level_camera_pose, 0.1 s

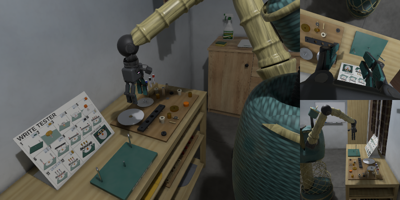R -120 474 813, 0 100 0, -53 0 -85, 72. Base. Camera 794, -7 53 85, 99 13 0
R470618453500600500447500415072 B500500500

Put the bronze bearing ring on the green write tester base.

R476622463500600500447500415072
